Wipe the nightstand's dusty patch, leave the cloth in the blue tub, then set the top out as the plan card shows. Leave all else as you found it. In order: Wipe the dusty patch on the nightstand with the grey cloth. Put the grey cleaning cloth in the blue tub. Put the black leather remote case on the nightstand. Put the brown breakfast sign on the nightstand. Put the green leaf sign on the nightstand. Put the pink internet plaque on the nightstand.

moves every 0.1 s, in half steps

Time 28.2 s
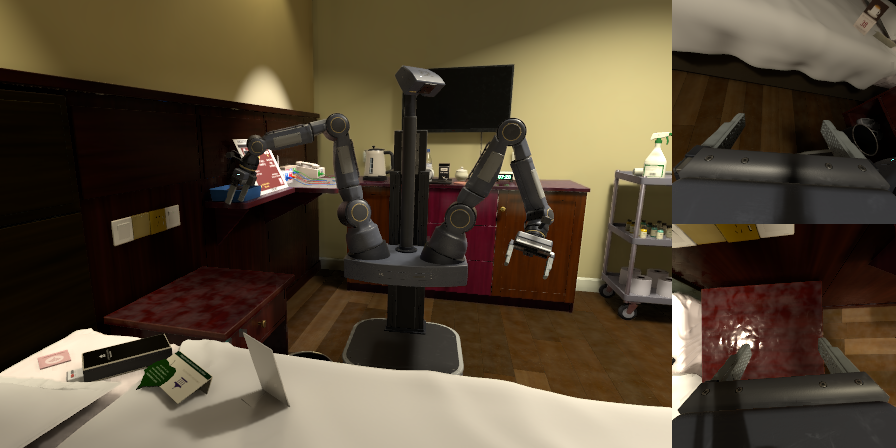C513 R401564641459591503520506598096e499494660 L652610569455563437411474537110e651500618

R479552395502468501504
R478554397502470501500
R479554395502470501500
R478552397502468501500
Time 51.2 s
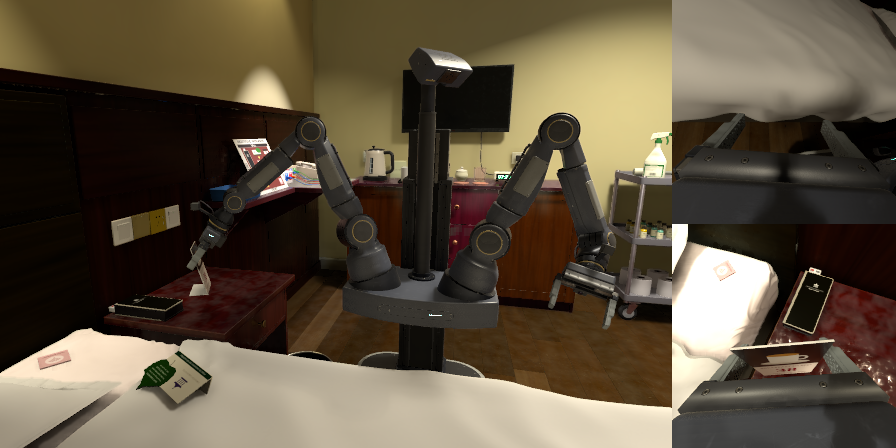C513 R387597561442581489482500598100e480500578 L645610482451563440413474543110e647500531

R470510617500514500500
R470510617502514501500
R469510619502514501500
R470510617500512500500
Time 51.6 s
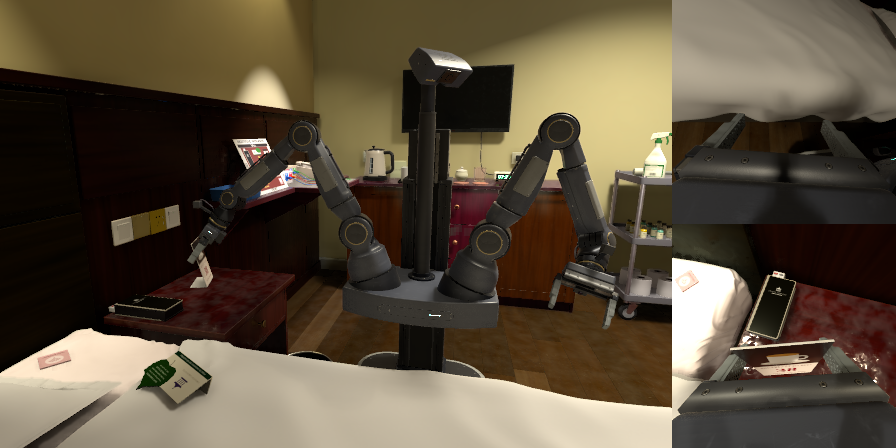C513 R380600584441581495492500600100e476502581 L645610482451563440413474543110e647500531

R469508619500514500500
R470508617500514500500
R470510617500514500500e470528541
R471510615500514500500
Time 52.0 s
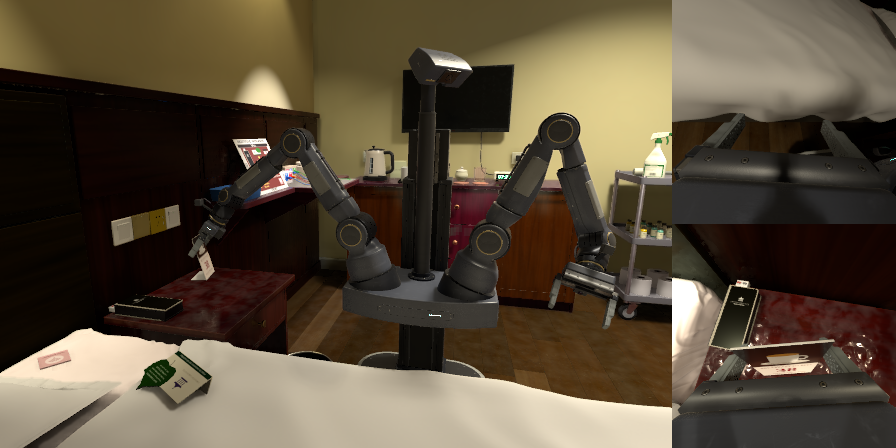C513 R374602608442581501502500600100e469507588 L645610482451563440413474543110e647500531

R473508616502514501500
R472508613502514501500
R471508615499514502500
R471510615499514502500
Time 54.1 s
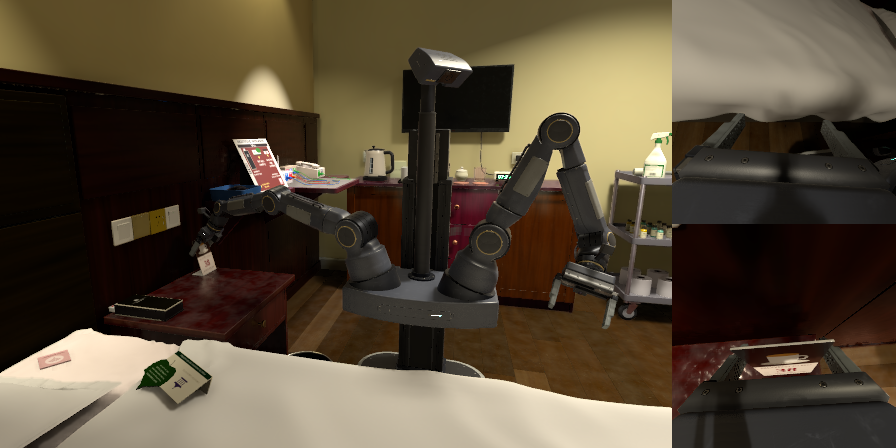C513 R353621675444581517529500596100e447557618 L645610483451563440413474543110e647500531

hold
hold
R500496500
R503492499
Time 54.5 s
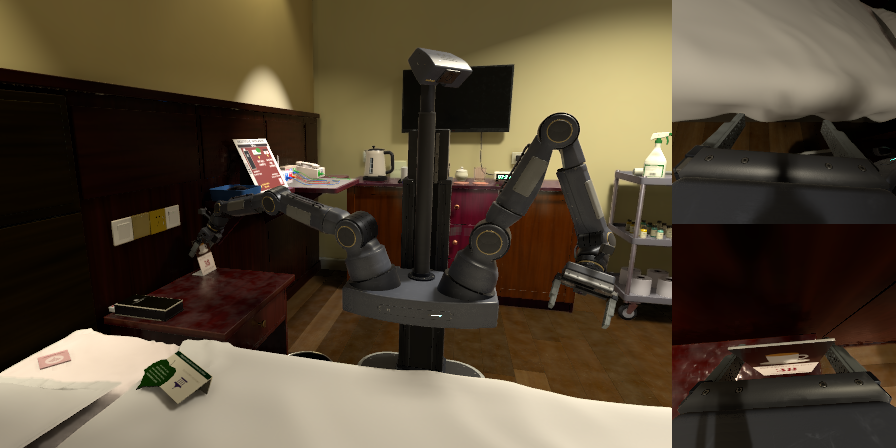C513 R354622675444581517529500596108e447558618 L644609483451563440413474543110e647500531

R513480497
R526460493
R546432485
R559416476
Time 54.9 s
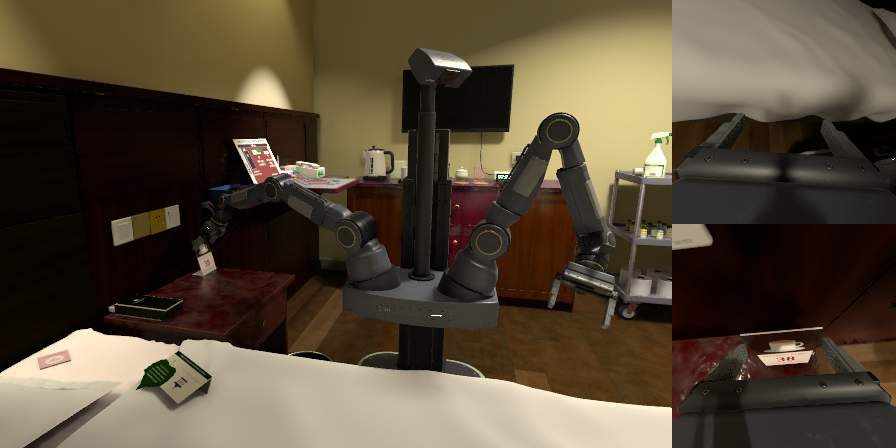C513 R360612673444581517529500596108e450546616 L644609483451563440413475543110e647500531

R566416459499502497500
R563432438498504495500
R553458413500506491500
R543482398499508488495
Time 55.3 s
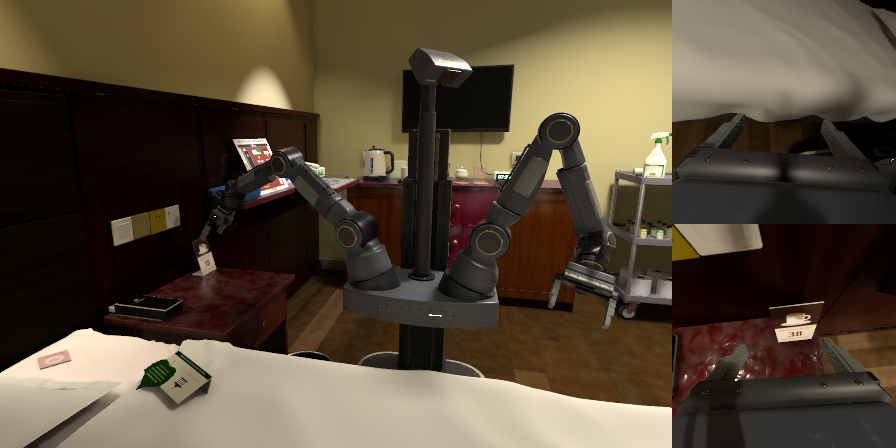C513 R372601659447583518532499595108e458523605 L645610483451563440413474543110e647500531

R536496388497510487500
R537500387497510487500
R536502386498510486500
R534502389498510486500
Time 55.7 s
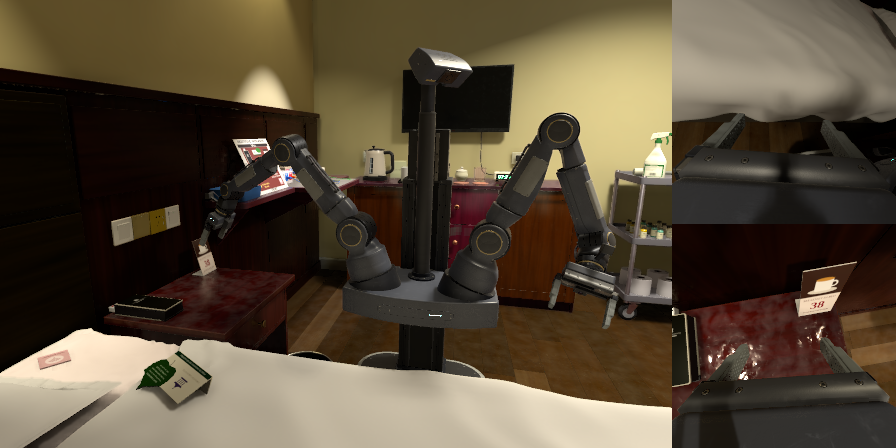C513 R379601636456587521538497592103e463513590 L645610482451563440413474543110e647500531

R536500386497510487500
R536500388497510487500
R535500387497510487500
R536502386498510486500
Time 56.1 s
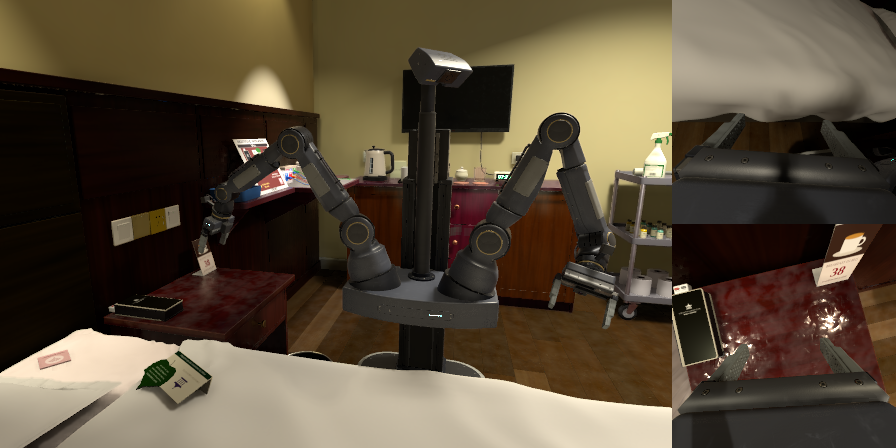C513 R386601613465591522544495590103e468506579 L645610482451563440413474543110e647500531

R535500387497510487500
R534500389497510487496
R535502387497512487500
R534502389499512488500
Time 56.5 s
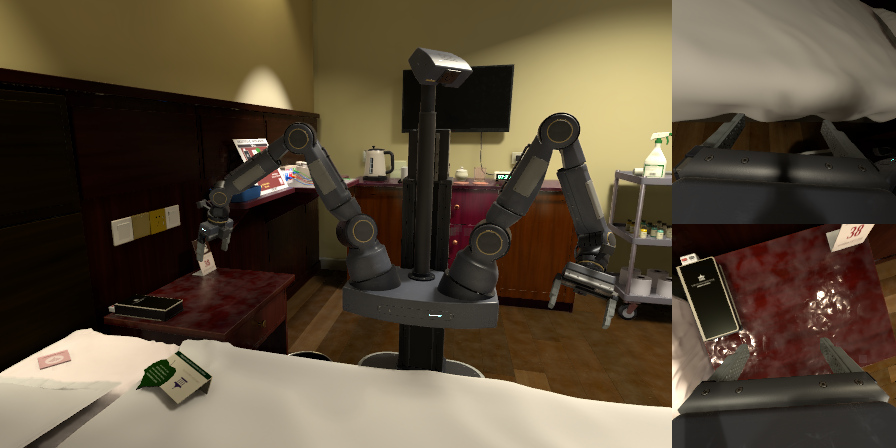C513 R393601590475594524550492586103e473503574 L645610482451563440413474543110e647500531

R536500386497510487500
R536500384497510487500
R537500387497510487500
R536500386497510487500
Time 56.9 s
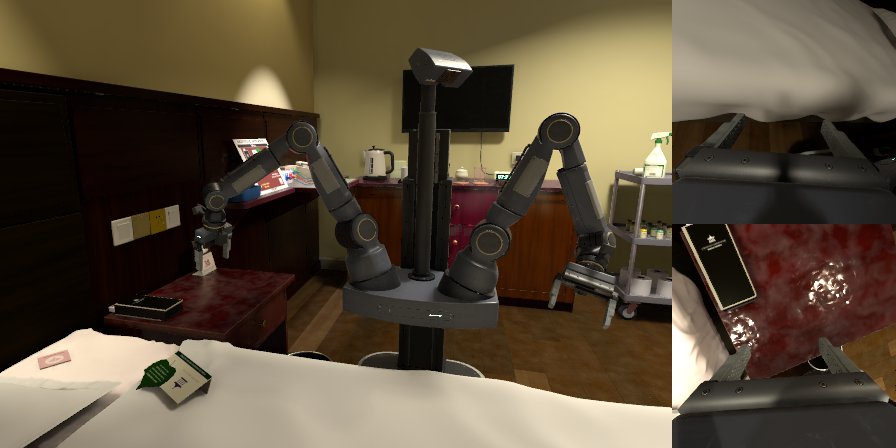C513 R401601567485596524555488582099e474503570 L645610482451563440413474543110e647500531

R535500387497510487500
R536502386497510487500e482512469
R534500389497510487500e481516468
R534500389497510487496
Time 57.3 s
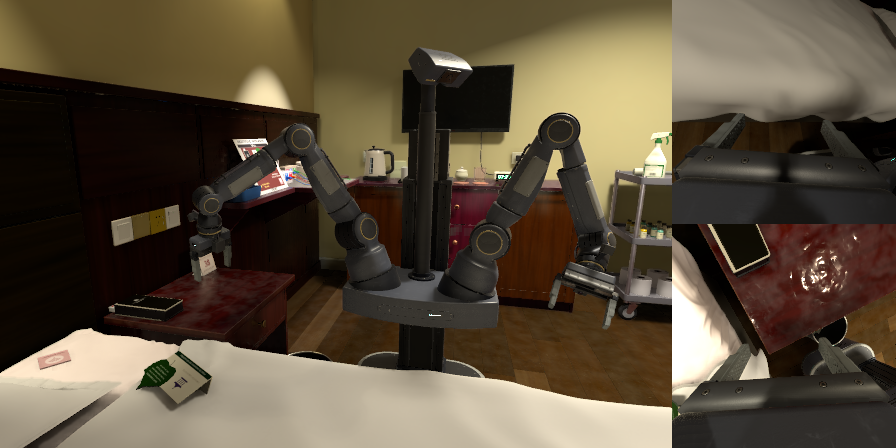C513 R408601544495597524560484578099e471505563 L645610482451563440413474543110e647500531

R536500386497510487500
R536500388497510487500
R536500388497510487500
R535500387497510487500
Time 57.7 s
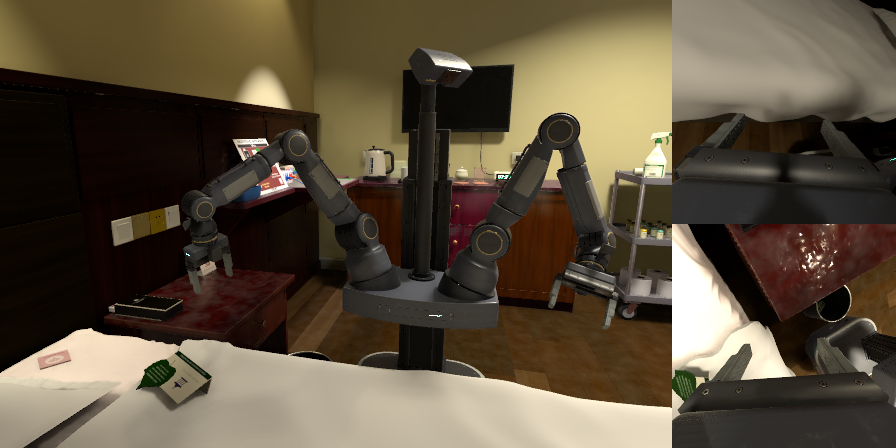C513 R415602520506597523564479574095e467510553 L645610482451563440413474543110e647500531

R536500386497510487500
R536498390499510488500
R536498390499508488500
R534498394497508487500
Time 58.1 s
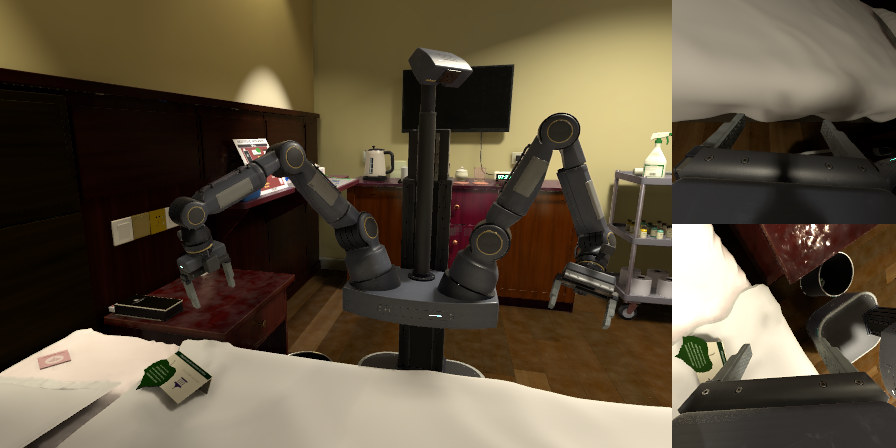C513 R422601497515596522567474570095e465517540 L645610482451563440413474543110e647500531

R528500413497508492500
R520500438498506495500
R512498468
R503498490499500497500
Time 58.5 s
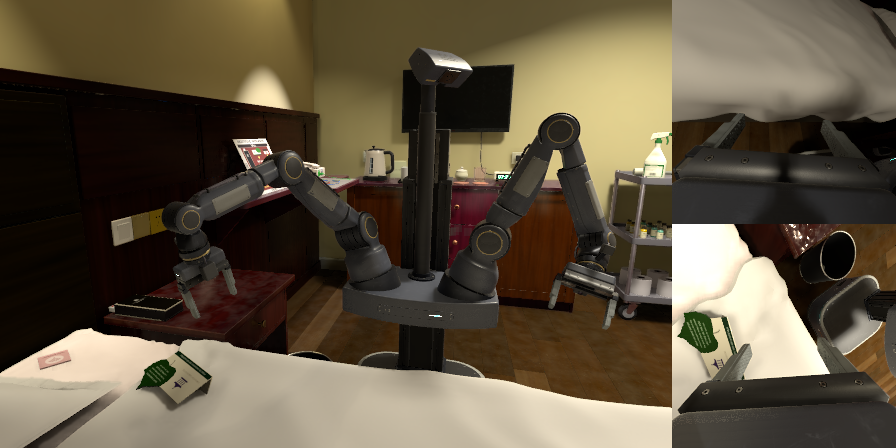C513 R426601486520596520568472568095e464523531 L645610482451563440413474543110e647500531

R500498500498500499500
hold
hold
B501500500
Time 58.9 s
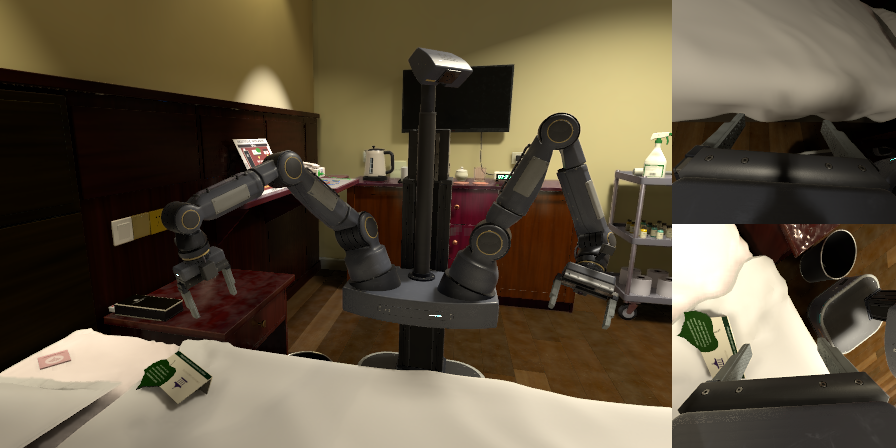C513 R426601486520596520568472568095e464524531 L645610482451563440413474543110e647500531

B508499500
B522497500
B538494501
B551493501
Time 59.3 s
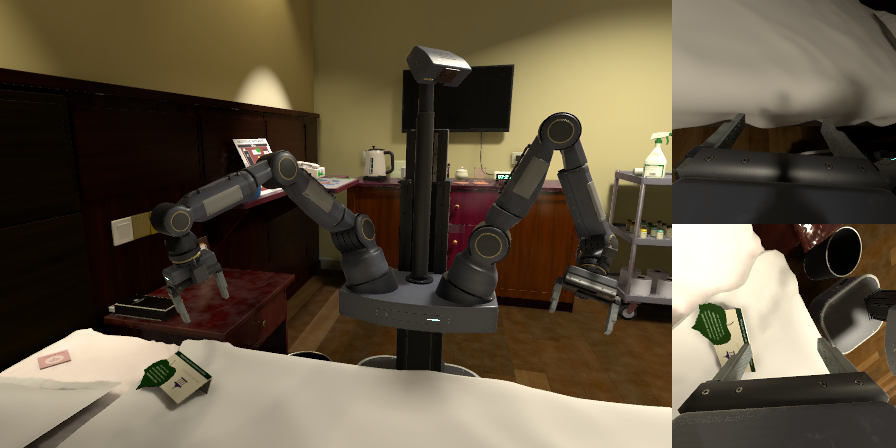C513 R422601477520596520568472568095e460524524 L640610473451563440413474543110e644500524

B558492501
B560492500
B554492501
B545493501
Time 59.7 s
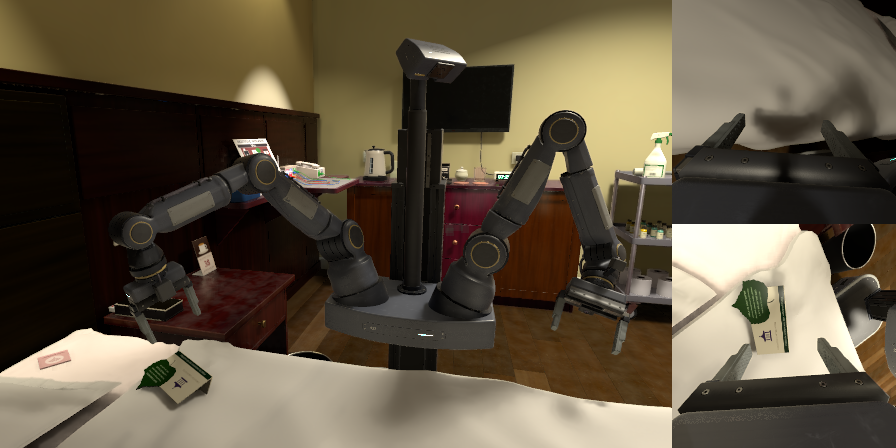C513 R412602454520596520568472568095e450524502 L630610451452564440413474543110e634500503

B531495501
B516498500
R503498504
hold
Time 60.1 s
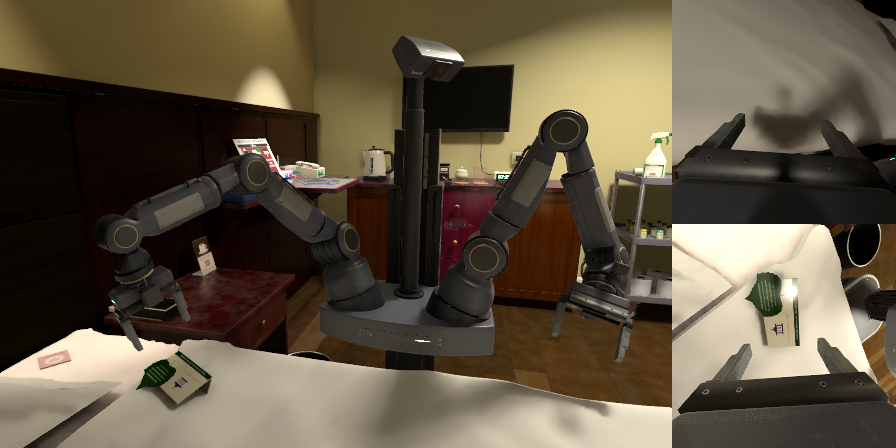C513 R409601449520596520568472568095e447523495 L628610446452563440413474543110e630500495

hold
hold
hold
hold
hold
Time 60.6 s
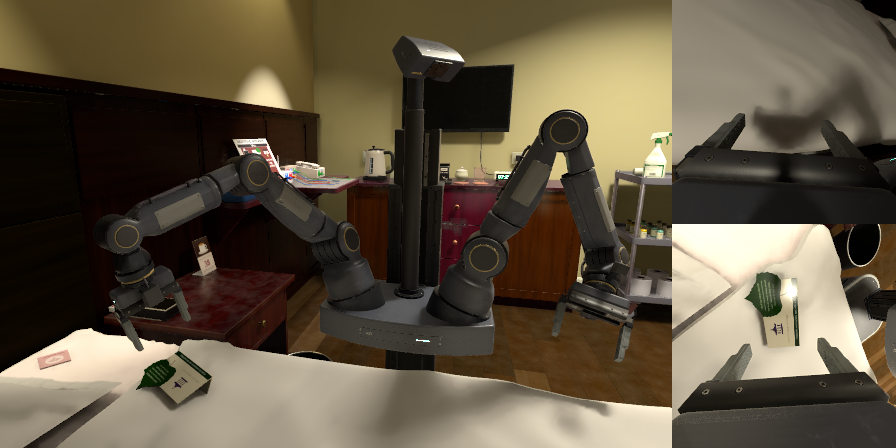C513 R409602449520596520568472568095e447523494 L628610446452563440413474543110e631500495

R503516504
R505538507
R510566512
R512582515
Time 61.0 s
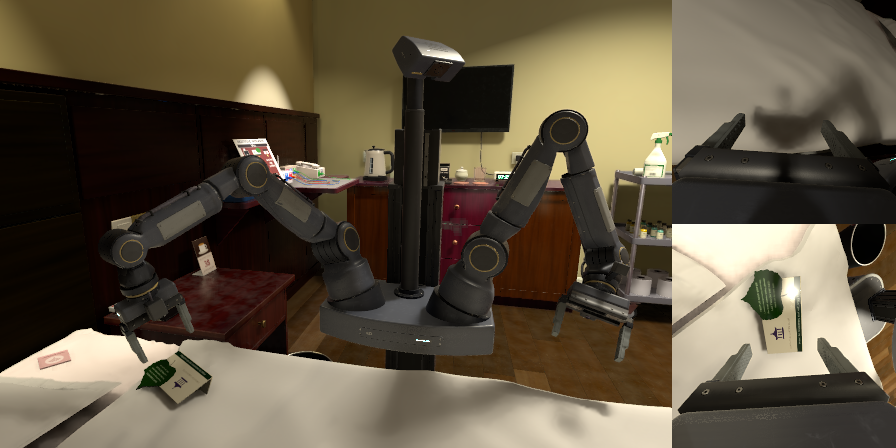C513 R411611450520596520568472568095e446524494 L628610446452563440413474543110e630500495

R514588516
R514582516
R512566515
R510552512
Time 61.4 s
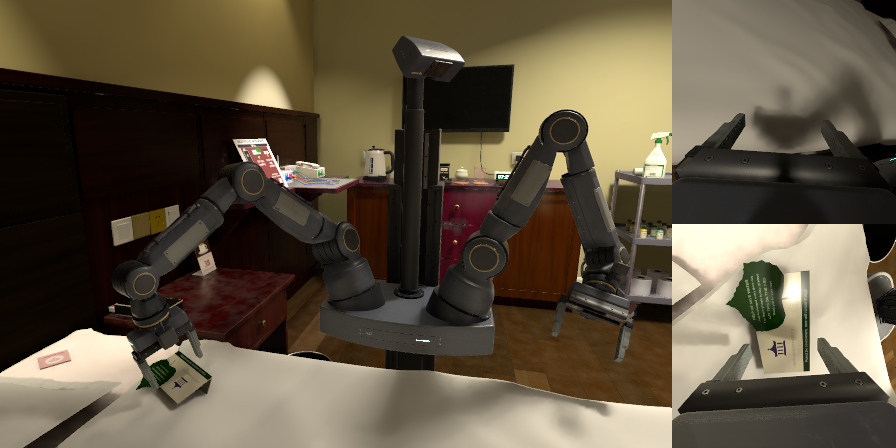C513 R413627453520596520568472568095e445528492 L628610446452563440413474543110e630500495

R507536508
R505524507
R504514506
hold
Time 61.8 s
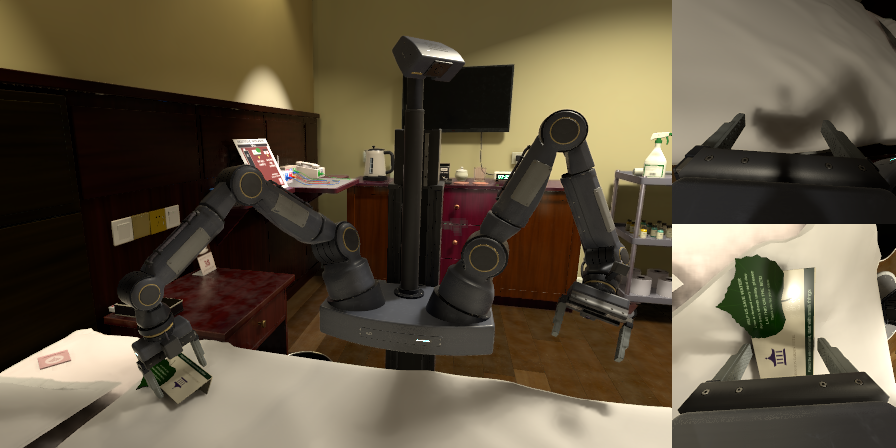C513 R414632454520596520568472568095e444530491 L628610446452563440413474543110e630500495

hold
hold
R500498500499500502497
hold
hold
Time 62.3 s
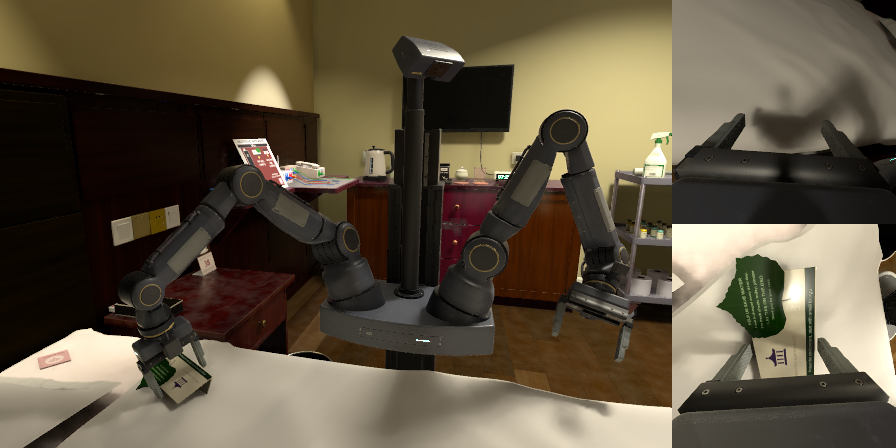C513 R414632454519596520568473568095e444529491 L628610446452563440413474543110e631500495

hold
hold
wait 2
R501498503500500500497
R501498503500500500497
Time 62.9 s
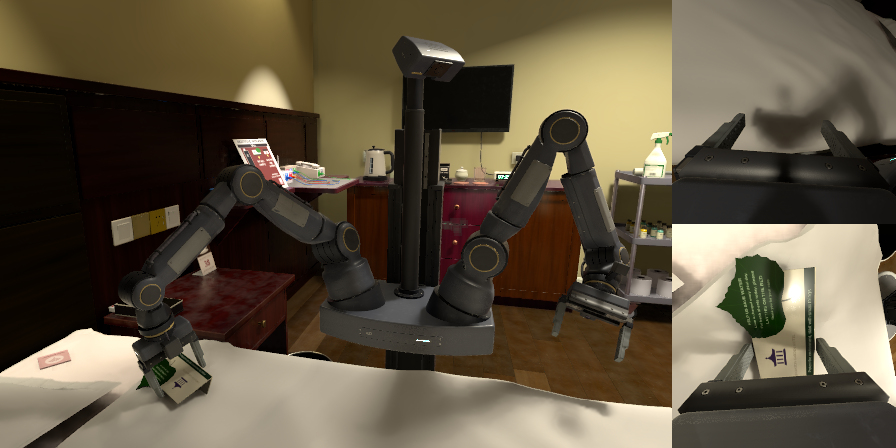C513 R414632454519596520568473568089e444529491 L628610446452563440413474543110e631500495

hold
R500498500500500500497
hold
R500498500500500500497
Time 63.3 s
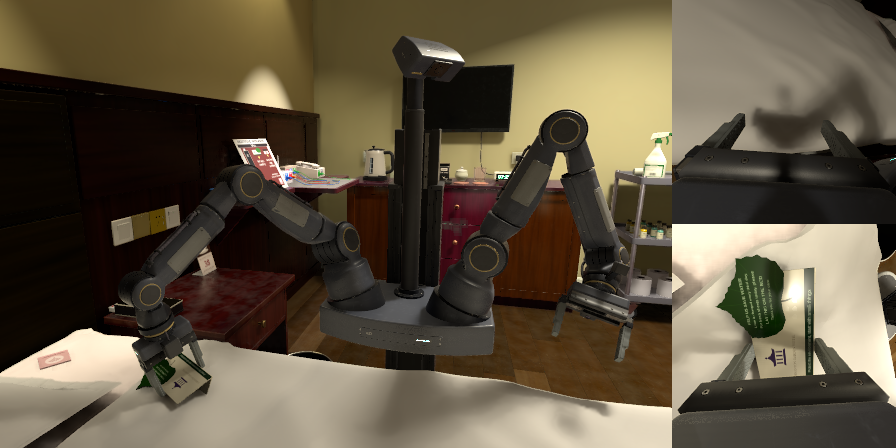C513 R414632454519596520568473568085e444529491 L628610446452563440413474543110e631500495

hold
R502500501498500499497
R502500501498500499497
R501498503500500500497
R499498502500500500497
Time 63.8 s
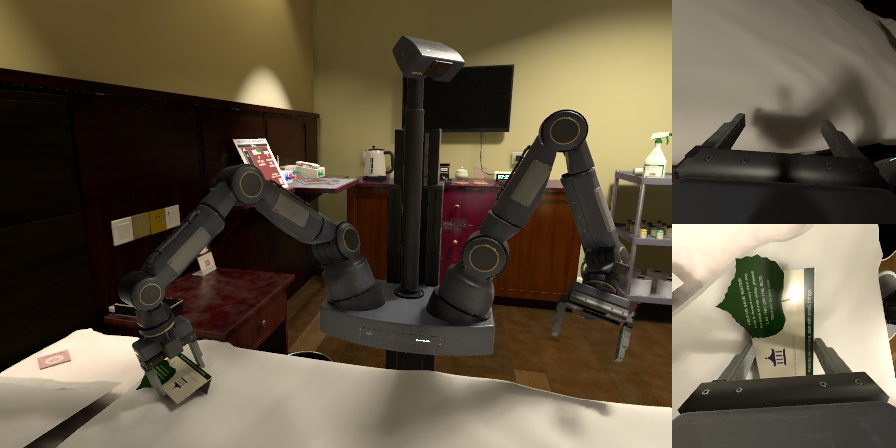C513 R414632454519596519568473568085e444529492 L628610446452563440413474543110e630500495

hold
hold
R502500501500500500497
R502490501
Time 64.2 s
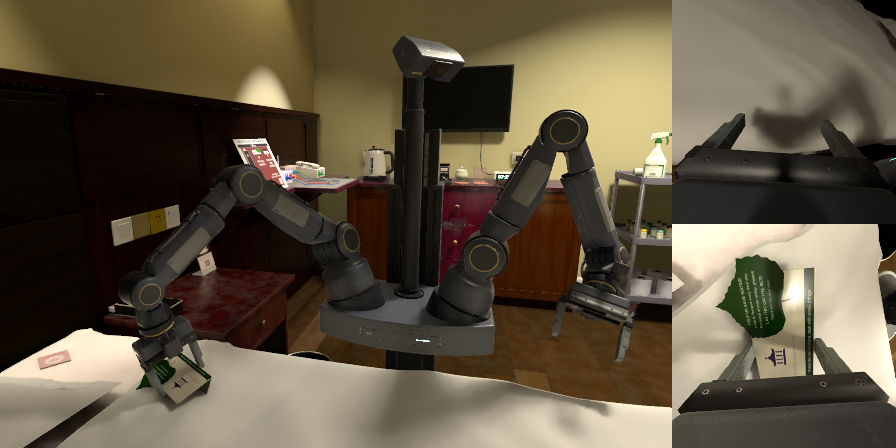C513 R414632454519596519568473568085e444529492 L628610446452563440413474543110e630500495

R502472501
R497448505
R495426515
R492422521
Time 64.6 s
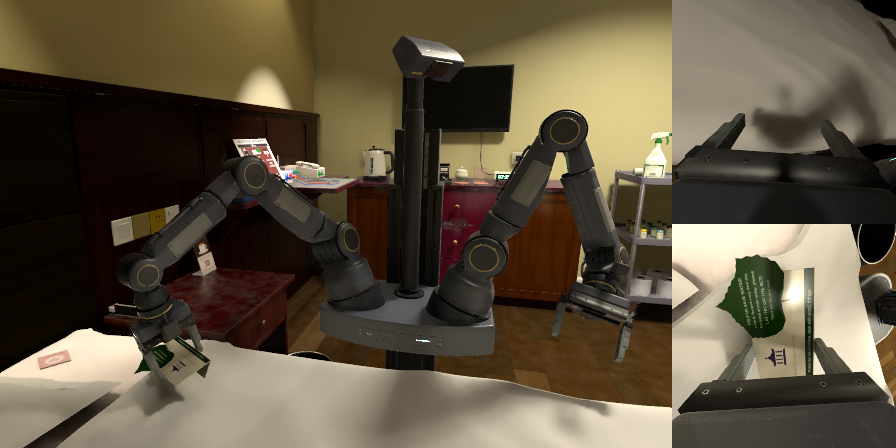C513 R414620456519596519568473568085e446525495 L628610446452563440413474543110e630500495

R494438521
R494462517
R497484510
hold
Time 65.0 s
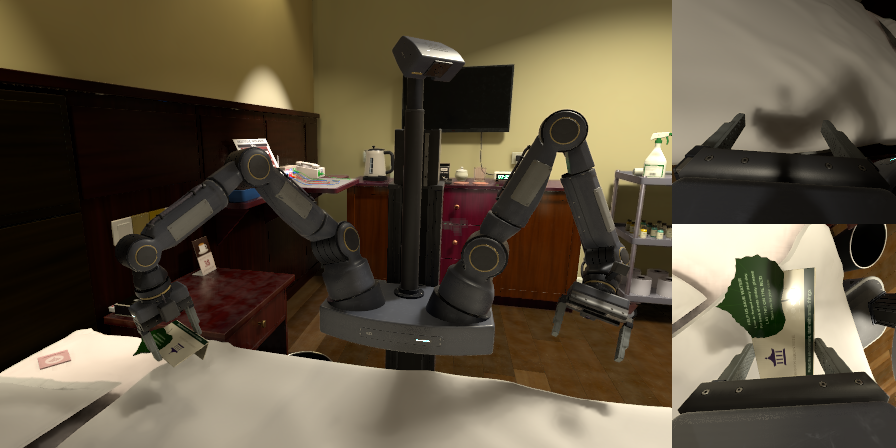C513 R413614459519596519568473568085e447520499 L628610446452563440413474543110e631500495

hold
R489498517499504502500
R475496537497508505500
R457494563494514508500
R445494578492516512500
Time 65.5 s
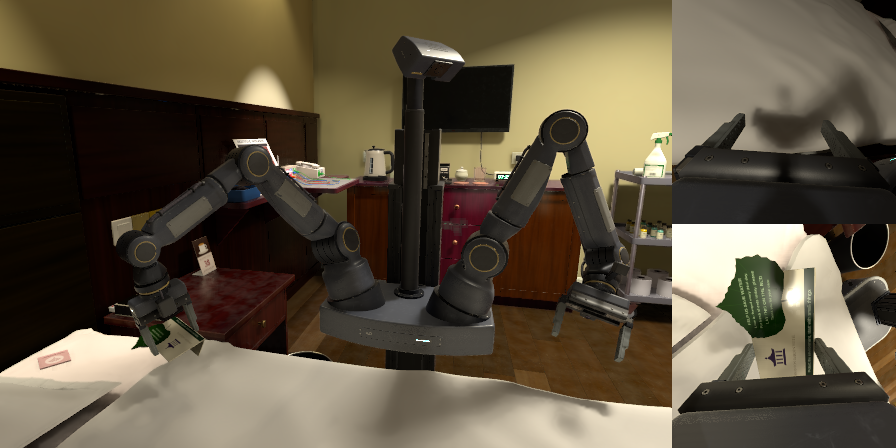C513 R408613465517597516572476565085e447518503 L628610446452563440413474543110e630500495

R439496590491518513500
R440498595491520513500
R440498600493520514500e495482558
R443498599493520514500
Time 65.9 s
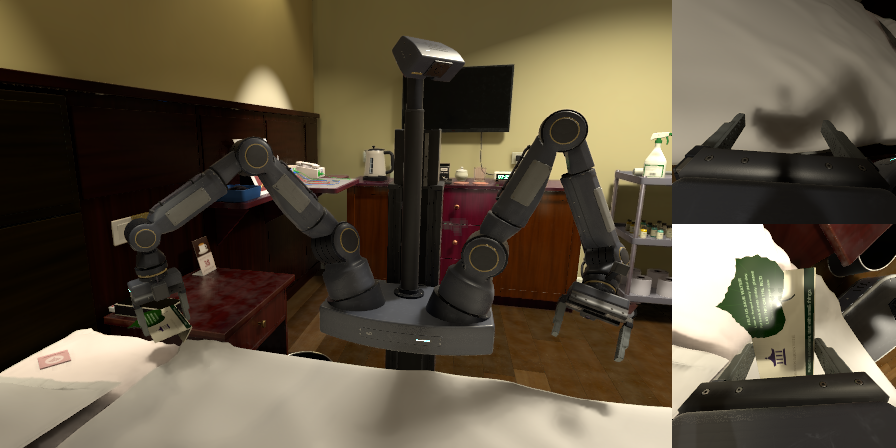C513 R396613484510599508582487556085e446514514 L628610446452563440413474543110e630500495

R446500603495520515500
R450502603495520515500
R452504603495520515500
R454504604496520516500
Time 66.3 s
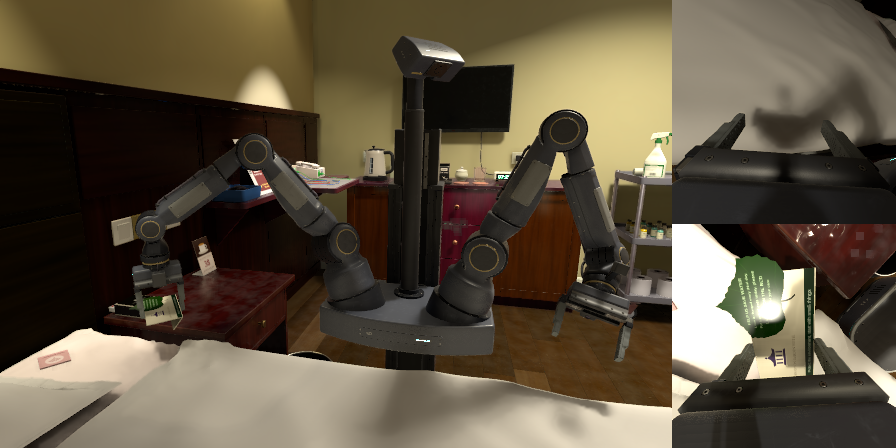C513 R385614504501600503590498544085e446511523 L628610446452563440413474543110e631500495

R456506608497520514500
R459508607497518514500
R460508610498520517500
R462508606498520517500
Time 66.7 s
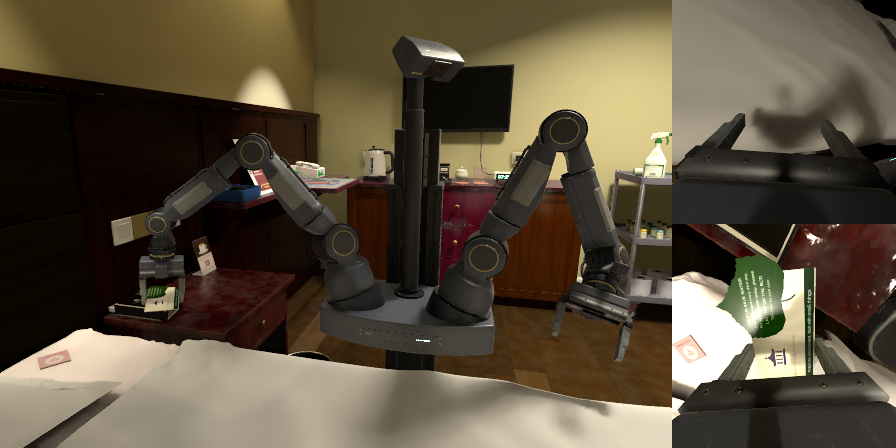C513 R376616526490599502595509531085e445511530 L628610446452563440413474543110e631500495

R463508609498520517500
R463508609499518515500
R464508607499518515500
R463508609498520517500
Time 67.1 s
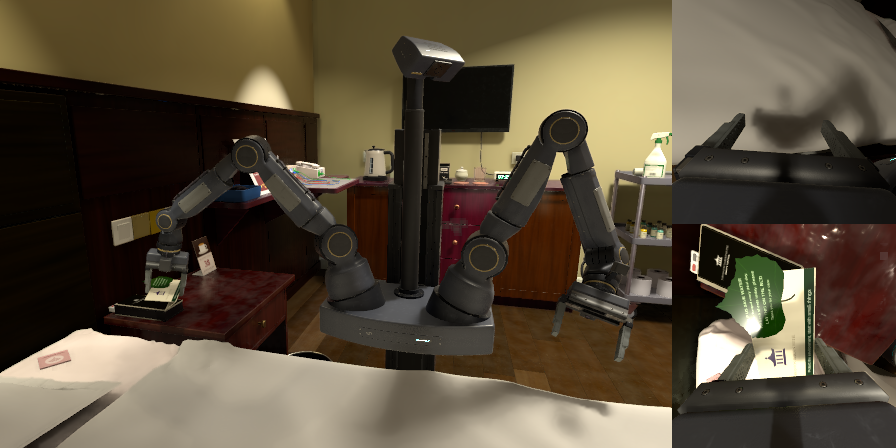C513 R368618548480598503596520518085e442514535 L628610446452563440413474543110e631500495

R462508611498520517500
R464508607500518518500
R464508607500518518500
R464508607498520517500
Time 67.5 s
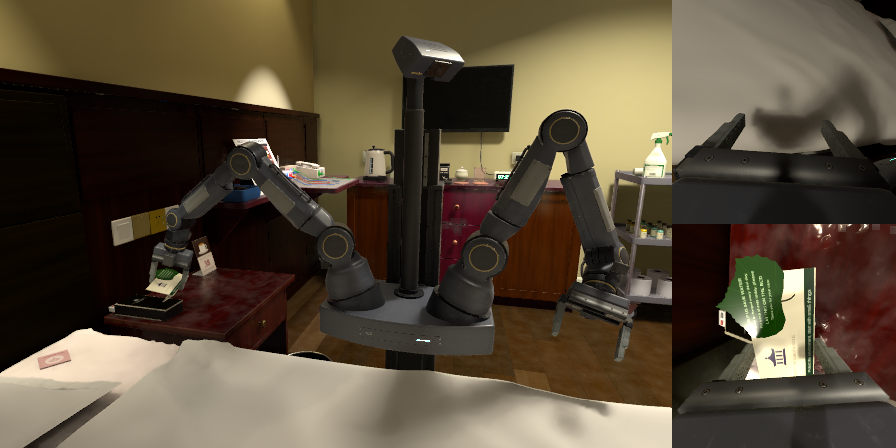C513 R360620571468595505595531504085e437519543 L628610446452563440413474543110e631500495

R463508609499520515500
R464508610499520515500
R464508607498520517500
R463506609498520517500e484544562
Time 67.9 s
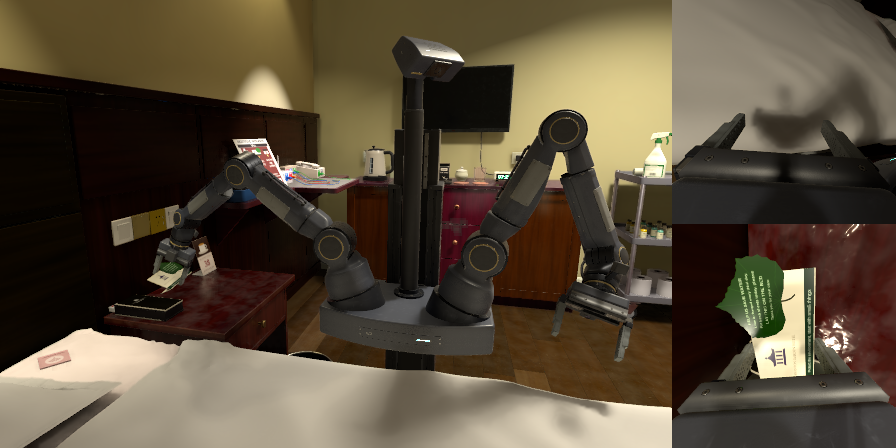C513 R353622593459591509590541490085e433527553 L628610446452563440413474543110e631500495

R463508609498518517500e484550562
R463508609498518517500e485556560
R464522594499516515500
R467536573499514511500
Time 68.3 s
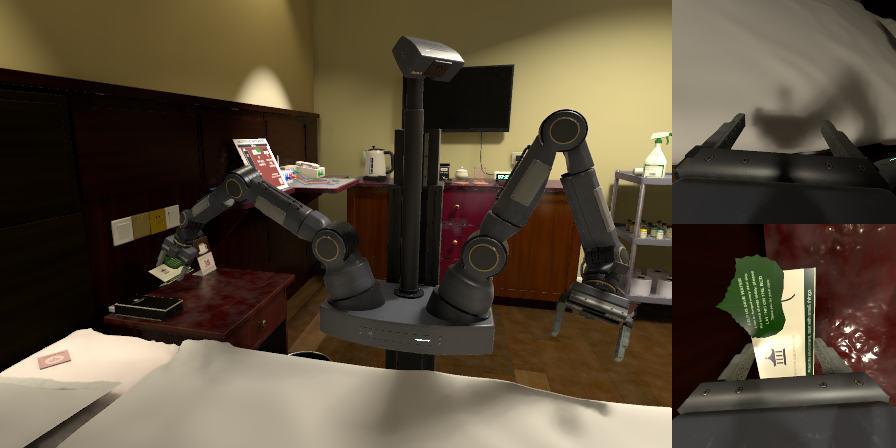C513 R345624614451586513584551478085e429538565 L628609446452563440413474543110e631500495

R474550543499508506500
R480552517
R490542502
R496526498502500501500
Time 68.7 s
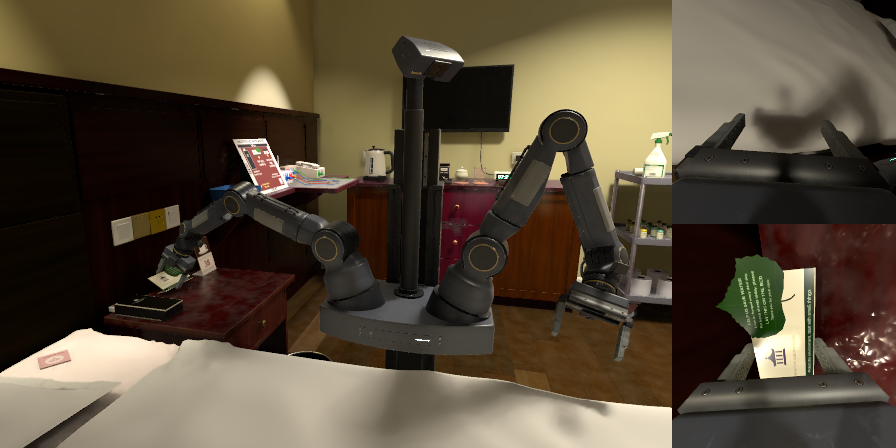C513 R341635620450585514581552475085e426550569 L628609446452563440413474543110e631500495

R501512498
hold
hold
R503500499500500500510
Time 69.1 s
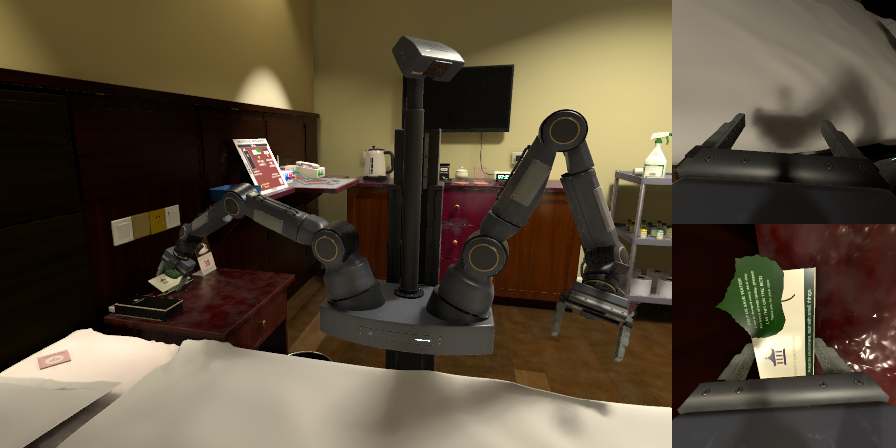C513 R340636620449585515581553476085e426550570 L628609446452563440413474543110e631500495

R501500498500500500504
hold
hold
hold
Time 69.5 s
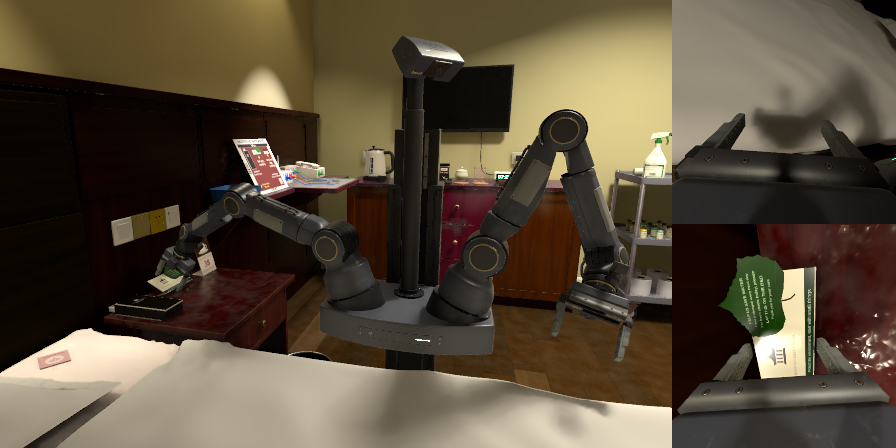C513 R341636620449585515581553475088e426550569 L628610446452563440413474543110e631500495

hold
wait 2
R505498498
R511496496
R515494497
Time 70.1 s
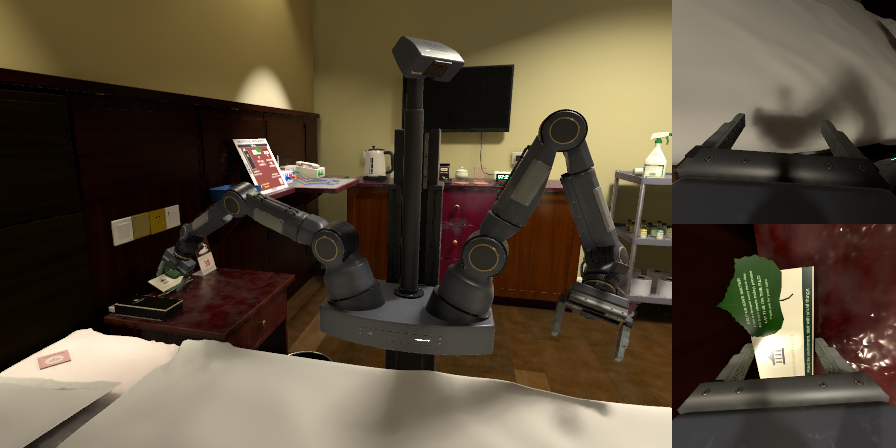C513 R341636620449585515581553476089e426549569 L628609446452563440413474543110e631500495

R513492497500500500500
R513492497
R511492496
hold
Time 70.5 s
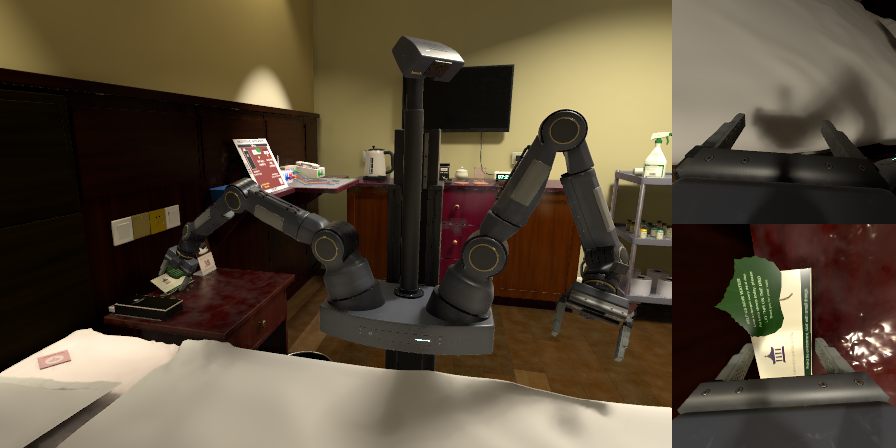C513 R344635619449585515581553476089e427546569 L628609446452563440413474543110e631500495

R503496499
hold
hold
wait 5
R501496498
